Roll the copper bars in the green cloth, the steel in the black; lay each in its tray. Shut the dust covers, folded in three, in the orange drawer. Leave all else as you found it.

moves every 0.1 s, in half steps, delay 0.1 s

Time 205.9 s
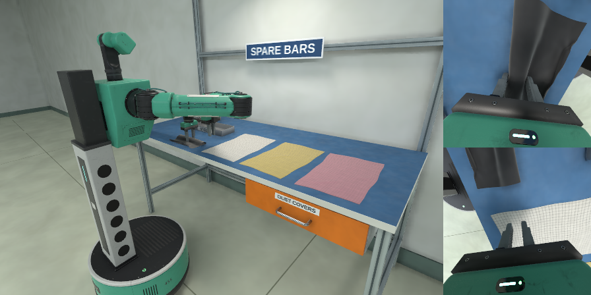C521 R477609596500600500570500571020e514548511 L440627634500600500430500429040e367563691

hold
hold
hold
L497500500500500500490
L497500500500500500490
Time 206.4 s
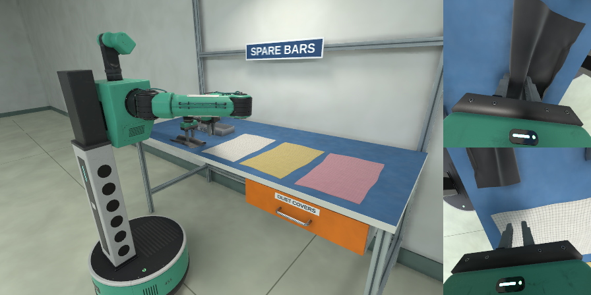C521 R477609596500600500570500571020e514548511 L440627634500600501430501429028e367563691

L499500501500500500490
L499500501500500500490
L497500500500500500490
hold
hold
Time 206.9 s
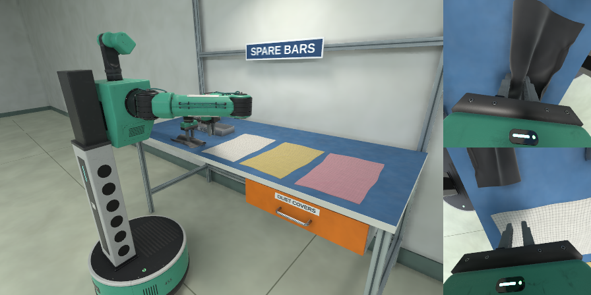C521 R477609596500600500570500571020e514548511 L440627634500600500430500429027e367563691

hold
L499486499
L499472499
L499456501
L500444503
L501440507
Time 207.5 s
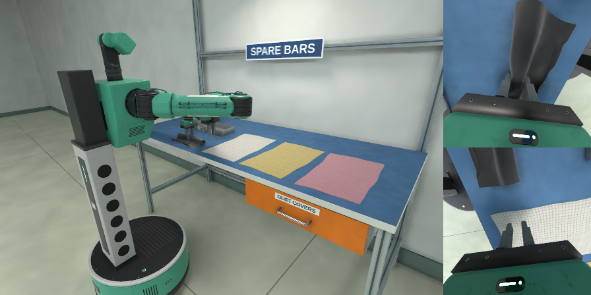C521 R477609596500600500570500571020e514548511 L440621634500600500430500429027e367559691

L504438510
L505440514e501462504
L507438516
L507440516
L507440518
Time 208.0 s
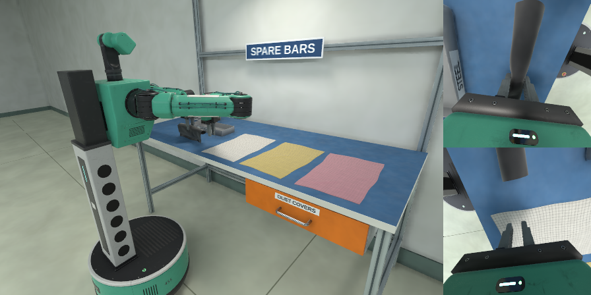C521 R477609596500600500570500571020e514549511 L442605638500600500430500429027e367550693

L511444523
L517452529
L521464538
L525476546
L529486550500500497500
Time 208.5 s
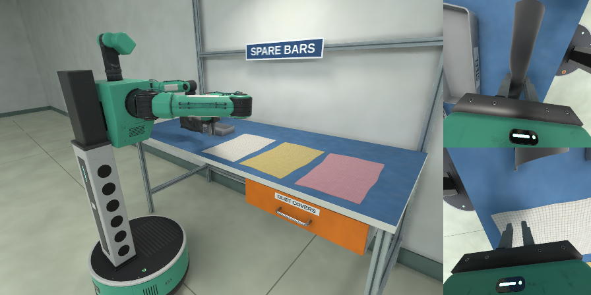C521 R477609596500600500570500571020e514549511 L447593646500600500430500429027e367545693

L530492551501500496500
L529496550e504492499
L528496546
L529496547503500497500
L530498549
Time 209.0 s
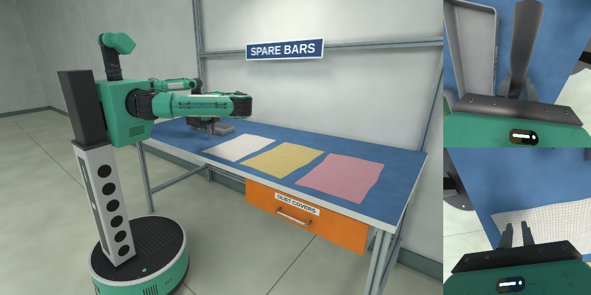C521 R477609596500600500570500571020e514548511 L455593660501600501430502429027e368544692

L530496551
L530494551501498499500
L529494550503498497500
L529496550
L529496547
